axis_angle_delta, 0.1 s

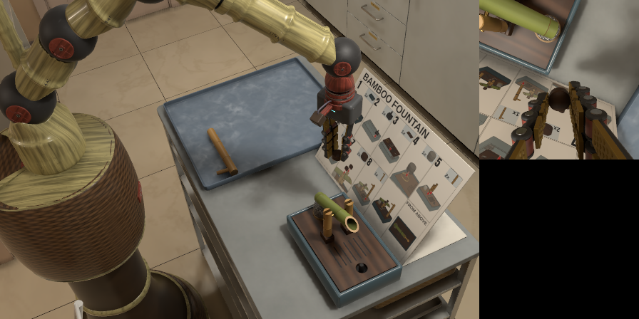R 736 -103 194, 0 1 -100, -69 72 1, 25. Base. Camera 514 -993 1135, -1 70 -72, 99 -10 -12

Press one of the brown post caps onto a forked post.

position: -0.2 -6.4 1.0; rotation: -0.07 0.01 -1.00 6.5; gripper: 1.5
base: 0.0 0.0 0.0
